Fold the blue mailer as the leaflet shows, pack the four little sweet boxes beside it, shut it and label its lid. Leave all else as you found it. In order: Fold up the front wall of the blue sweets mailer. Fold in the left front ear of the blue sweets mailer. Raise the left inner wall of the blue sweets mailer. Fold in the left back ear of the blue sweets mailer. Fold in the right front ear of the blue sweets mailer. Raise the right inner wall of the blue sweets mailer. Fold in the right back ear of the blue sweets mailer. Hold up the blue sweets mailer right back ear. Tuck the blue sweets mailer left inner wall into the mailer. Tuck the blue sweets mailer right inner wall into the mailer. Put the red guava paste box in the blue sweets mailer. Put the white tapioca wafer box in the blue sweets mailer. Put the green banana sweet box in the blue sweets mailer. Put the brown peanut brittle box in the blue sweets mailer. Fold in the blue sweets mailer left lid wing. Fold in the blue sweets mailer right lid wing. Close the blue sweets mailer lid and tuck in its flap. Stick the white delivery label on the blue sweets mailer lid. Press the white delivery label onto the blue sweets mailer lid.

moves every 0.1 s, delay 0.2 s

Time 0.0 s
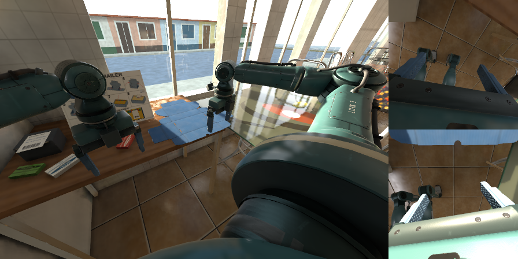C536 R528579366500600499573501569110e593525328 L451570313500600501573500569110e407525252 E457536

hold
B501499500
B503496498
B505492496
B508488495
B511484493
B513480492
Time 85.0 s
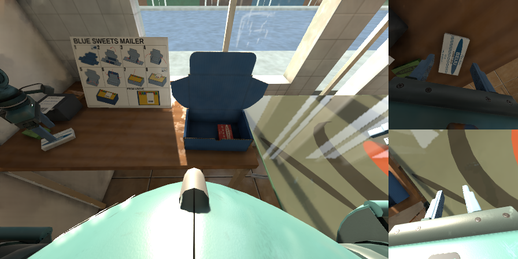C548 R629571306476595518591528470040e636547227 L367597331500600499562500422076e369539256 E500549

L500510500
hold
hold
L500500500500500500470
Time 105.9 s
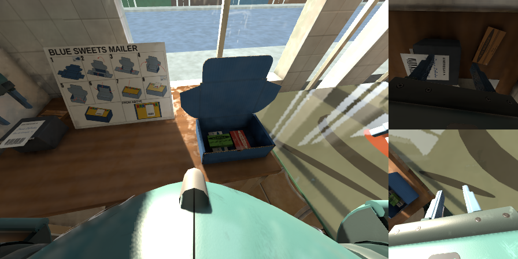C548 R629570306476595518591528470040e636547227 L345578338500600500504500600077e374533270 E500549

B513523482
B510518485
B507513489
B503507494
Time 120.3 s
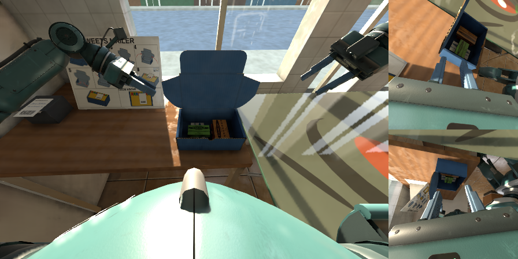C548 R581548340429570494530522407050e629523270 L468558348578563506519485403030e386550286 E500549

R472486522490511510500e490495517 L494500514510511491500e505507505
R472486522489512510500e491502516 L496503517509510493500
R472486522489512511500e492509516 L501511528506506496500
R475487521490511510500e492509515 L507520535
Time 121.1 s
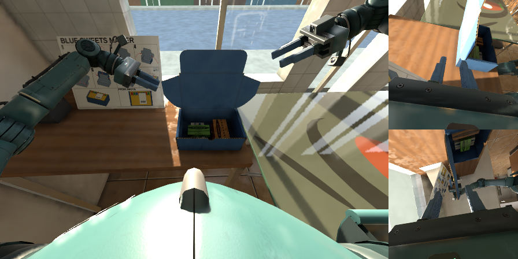C548 R562538354414550500500500400050e622524281 L468564364587550499499500400030e396555295 E500549

R482511500500500500480e500510503
R463521500e498517507
R454525500e495517511
R454524500e493509511
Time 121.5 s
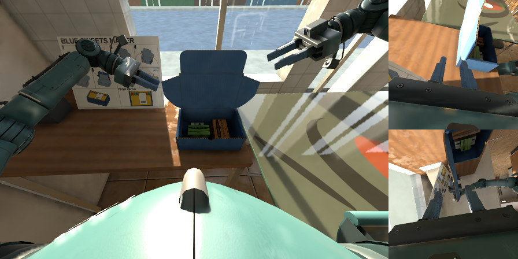C548 R555543354414550500500500400039e622527283 L468564364586550500500500400030e396555295 E500549

R454525499
R457523499500499500484
R474515499
R491505498500500501479
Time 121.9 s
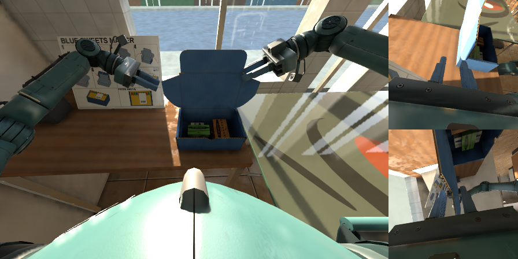C548 R535553354414550499500500400021e618531288 L468564364586550500500500400030e396555295 E500549

hold
L500500500
hold
R500500499 L501501500
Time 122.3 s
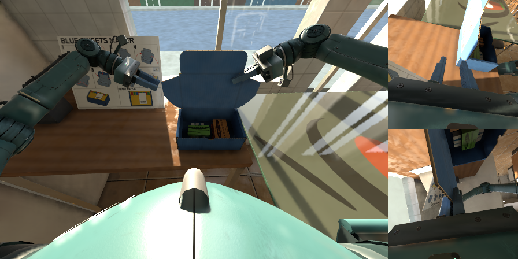C548 R533554353413550499500500400003e618532289 L468564364586550500500500400030e396555295 E500549

R500503499 L509505499
R500505500 L519511497
R500506500500500500500 L528516495
L529516493
L520511486
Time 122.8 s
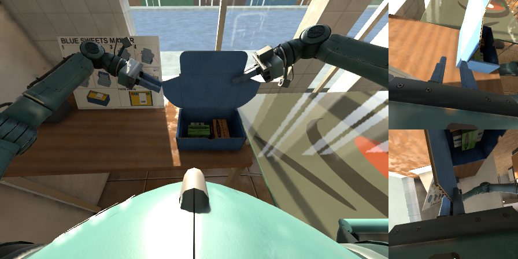C548 R533554353413550500500500400002e618532289 L473567364586550500500500400030e398557296 E500549

L508503479500500499510
L507501479
L510501483499500500511
L514501489e498498499
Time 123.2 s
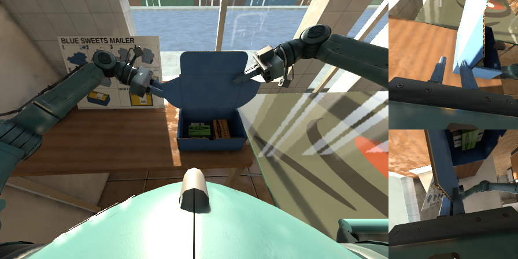C548 R533554353413550498502500400002e618532289 L480570357587550501500500400039e395560293 E500549

L517501493
L520500497
L522500499500501500490
L521500499
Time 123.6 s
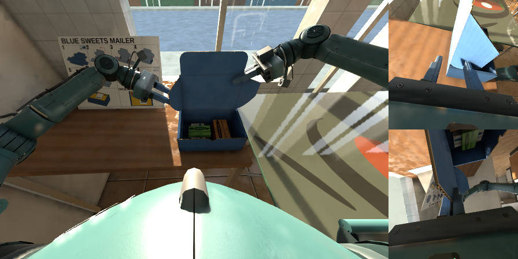C548 R533554353413550499502500400002e618532289 L486570353587550500501500400046e396560294 E500549

L521500498500500500479
L519500502
L518500506500499500486
L517500508
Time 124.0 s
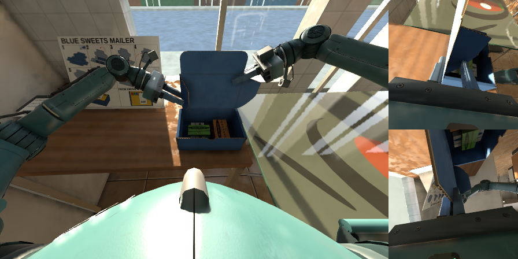C548 R533554353413550500501500400002e618532289 L494570352586550500500500400025e400561297 E500549

L515500508500500500500
L508500507501500500486
hold
hold
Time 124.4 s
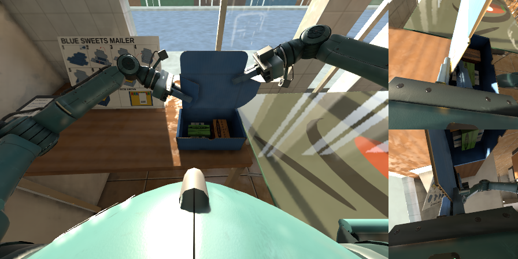C548 R533554353413550500500500400002e618532288 L500570355586550500500500400010e405561300 E500549

hold
hold
hold
L500502502
L500505502
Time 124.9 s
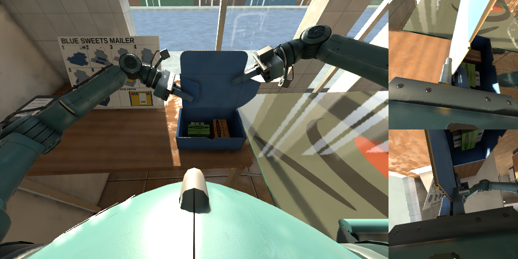C548 R533554354413550500500501400002e618532289 L500570355586550499498501400008e405561300 E500549

L500506502
hold
hold
R500503500
R500500500499500500523
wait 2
R500500501
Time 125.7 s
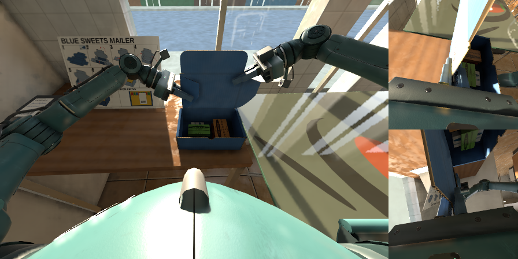C548 R533554353413550500500500400017e618532288 L500570355587550500499501400007e405561300 E500549

R503499501500499500505
R518495501500500500500
R536491501
R546491500500501500500
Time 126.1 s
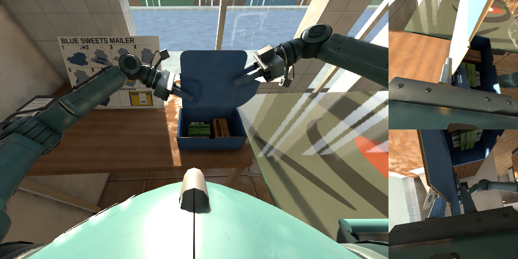C548 R536553353413550500500500400030e619532287 L500570355587550500499501400007e405561300 E500549

R546496500e511497484
R546502500
R543508502
R529520512
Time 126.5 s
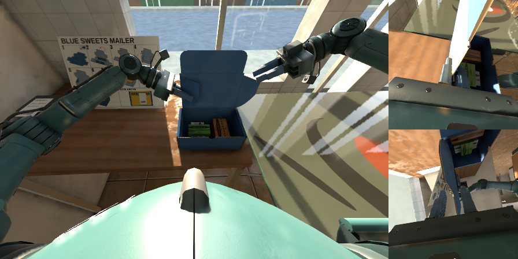C548 R556551353413550501499500400030e624532281 L500570355587550500499501400007e405561300 E500549

R511531522e490515516
R495537520e488517518
R485538512
R476530503 L500506501499499501500
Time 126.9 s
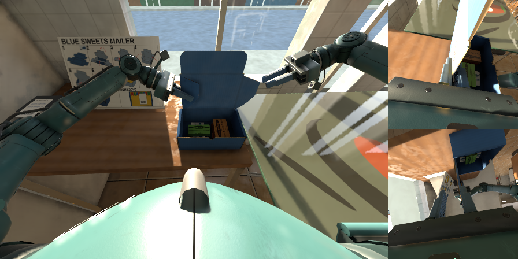C548 R562562360413549500500500400030e621537285 L500571355587549500499501400007e405561300 E500549

R472522496
R477515485
R480515478499500498510
R482515480
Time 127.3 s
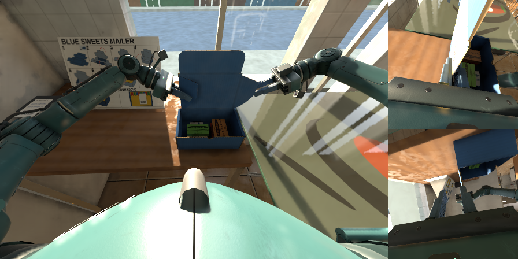C548 R556568359412548501499501400031e621540286 L499571356587550500500501400007e404561300 E500549

R482512486500500498507
R482505493501501499500
R481501496
R479500498
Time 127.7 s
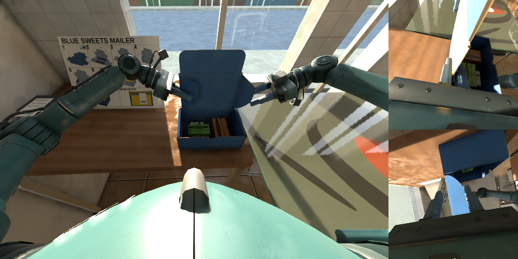C548 R550571351413550500500500400046e624541281 L499570356587549501501501400007e404561300 E500549

R478500499500501500490
R478499500
R480500499500500500482e496495506
R476499499e494498508
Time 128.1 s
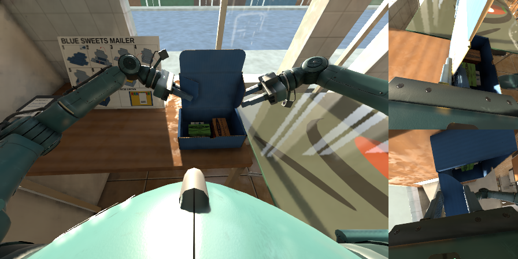C548 R542572351414550501498500400036e623541283 L499570356587549501501501400007e404561300 E500549

R472499501500498501487e491500512
R471499504
R470499503
R473499500
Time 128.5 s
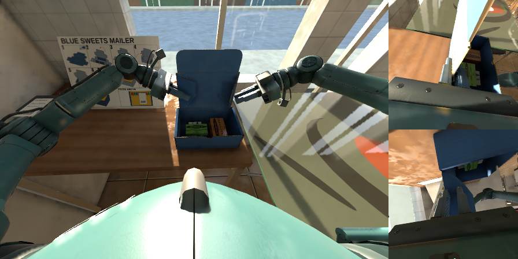C548 R539572353414551504495500400015e621540285 L496570356587550501501500400007e403561299 E500549

hold
hold
hold
hold
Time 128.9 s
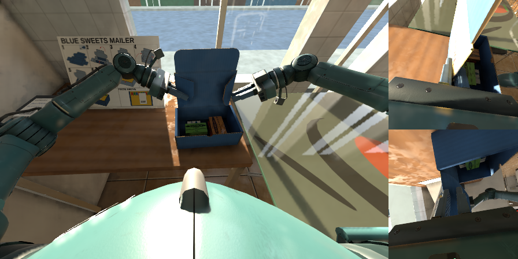C548 R535571354414551503496500400014e620540287 L497570357586550502502501400007e403561299 E500549

hold
R499501501500499500486
hold
hold
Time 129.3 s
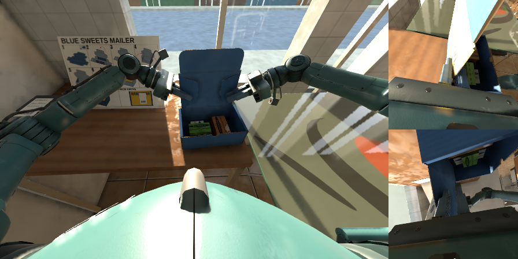C548 R532571353414550501499500400013e618540288 L499570356587550502502501400007e404561300 E500549

hold
hold
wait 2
R500503500
R500505500
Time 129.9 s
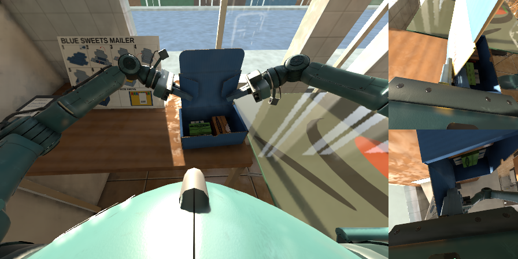C548 R532571353414550501499500400000e618540289 L500570356587550502501501400007e404561300 E500549

R501505501 L503503498
R501503501 L503501498499501501518
L502500498
hold
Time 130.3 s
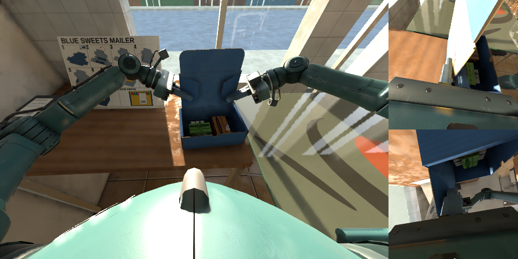C548 R532573353414550501499500400000e618541288 L500570356587550501501501400009e404561300 E500549

hold
L498499500500501500514
L485492500e491493496
L469482501e482487492
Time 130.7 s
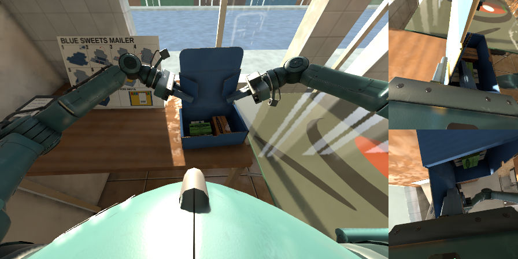C548 R532573353414550501499500400000e618541288 L500570355586550500500500400034e404561300 E500549

L460477501
L461477502500500501500
L474476513500500507500
L488473527500500514510
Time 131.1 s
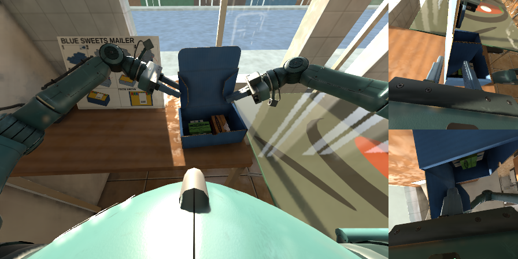C548 R532573353414550501499500400000e618541288 L485562356586551500500500400040e397556296 E500549

L498473534500501518500
L501474533500501519500
L509479520502499518500
L519485507505498518500
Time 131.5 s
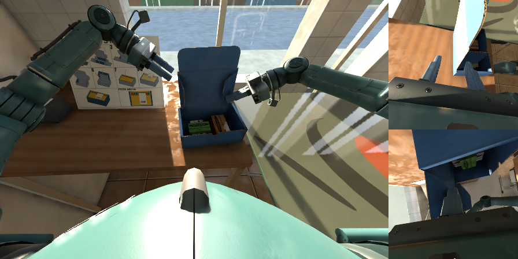C548 R532573353414550501499500400000e618541288 L482550368573569499499500400050e409541306 E500549

L525489500506497518500
L526489499506497518500e526469507
L525488499506498518500
L525488499506498517500
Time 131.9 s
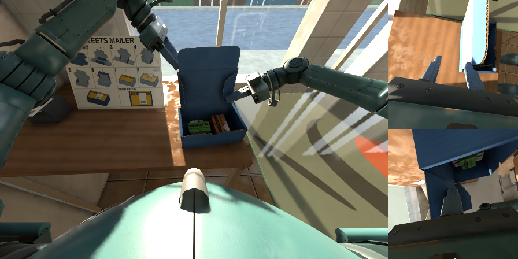C548 R532573353414550501499500400000e618541288 L492544369552585507501507400050e420528311 E500549

L525488498506498517500
L526487499506498517500
L527486498506498517500
L530488498506497517500
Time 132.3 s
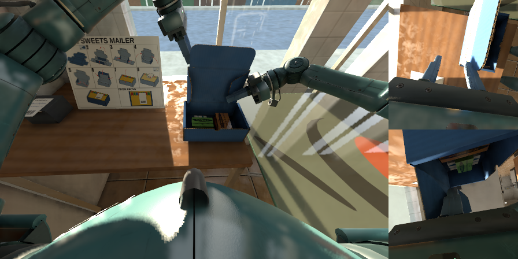C548 R533573353413550502498500400000e619541288 L501539369528595516501516401050e435516312 E500549

L532490498507497517500
L534491499507498515500
L529496498505498509500
L522503498
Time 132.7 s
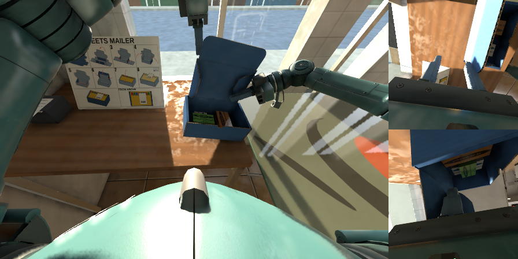C548 R536573355411545505494499400000e620543286 L508532368503597524498524403050e455507309 E500549

hold
hold
hold
R485502495501495492500 L512507500501498498500
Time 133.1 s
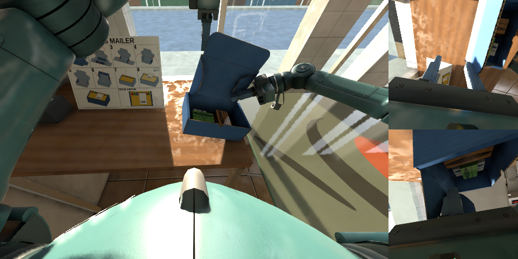C548 R537573355410542506493499400000e621543285 L510530368499597525497525403050e459506307 E500549

R488501496501496494500 L509505500501499499500
R492501497500497494500 L506504500
R494502498500497494500 L504504500
R492502498500497492500 L499507500501499497500
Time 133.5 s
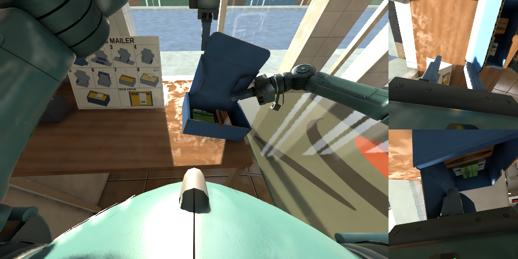C548 R537572355409541506493499400000e621544285 L510530368499597525496525403049e459506307 E500549

R489503498501497490500 L493510499501499494500
R486504498501497488500 L487514499501499491500e460508508
R484505497501498487500 L485516498501499490500
R484505497501498486500 L484518497500499489500
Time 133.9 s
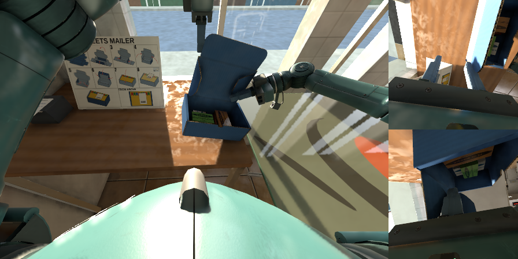C548 R535573355412547506493500400000e620542286 L505532368505597526498526403050e448508309 E500549

R484506497501498486500 L485518497500499489500
R484506497501498487500 L486518497501499490500
R486505497501498488500 L489516497501499491500
R487505497501497490500 L492514498501499492500
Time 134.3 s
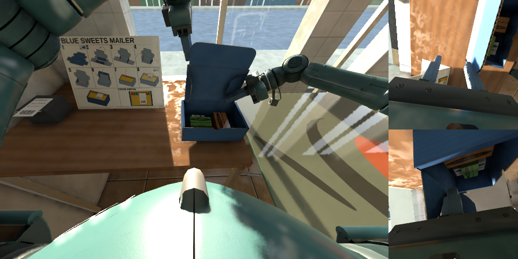C548 R531575354419559507493501400000e618538289 L496538367517595527502527404049e430514310 E500549

R489504498501497491500 L496512499500499493500
R490504498500498492500 L499509499500499495500
L501507499500500496500
R495502498501498496500 L501504499
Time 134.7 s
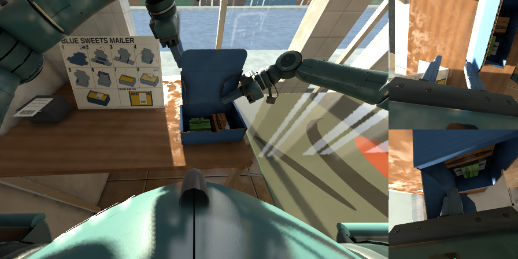C548 R529576354424565507493502400000e616536291 L491542366525593527504527404050e421519309 E500549

R499501499501499498500 L499503499
R504500500 L494503500500499500500
R509500500e501494499 L490503500
R509500501 L491501499
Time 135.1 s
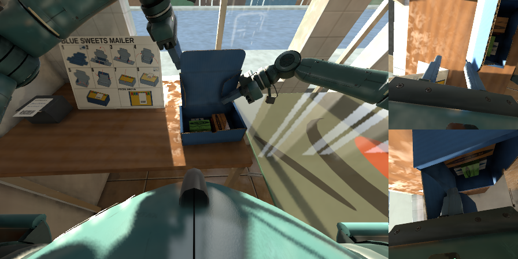C548 R529576354424565507493503400000e616536291 L490543366527593527504527404049e419520309 E500549

hold
hold
hold
hold
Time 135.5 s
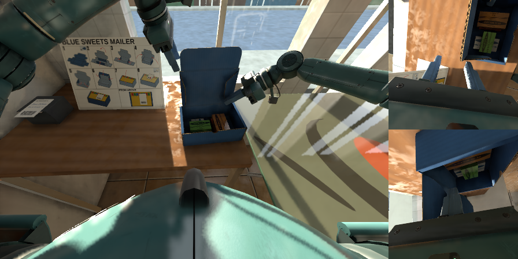C548 R531577354425566507494503400000e617535290 L488544366526593527505527404050e417521308 E500549

R506498500499495502500 L494498503
R511495500498489504500 L489496505
R514494500497487505500 L486495506
R515493500497487506500 L487496505
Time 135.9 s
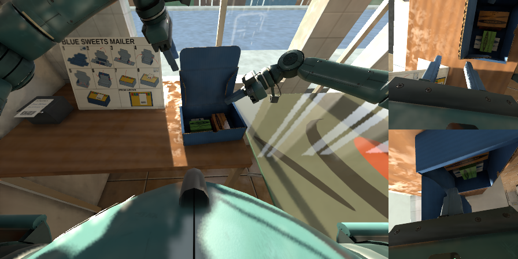C548 R534576354424564500501502400000e616537291 L485543367527592527505527404050e416521308 E500549

R522491501498492508500 L492498503
R530490503499497510514 L497499501
R532492507499500509500
R527494513499500506525e497508503
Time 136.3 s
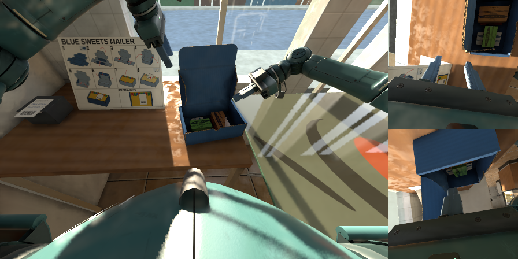C548 R543572355417555489513500401004e616540291 L482542368527592527505527404050e415521307 E500549

R516497514e492508508
R505499512499500501521e491503509
R500500510e491501509
R499501509500500500518
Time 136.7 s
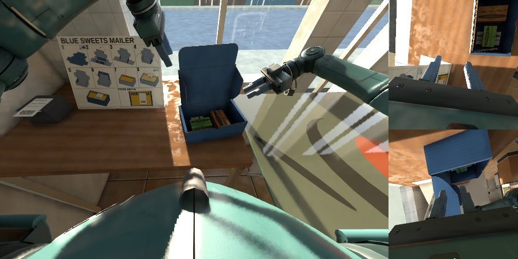C548 R551570360414550488513500401038e614542293 L482541368527592527505527404050e415520307 E500549

R499501509
R499500509
R499500506
hold
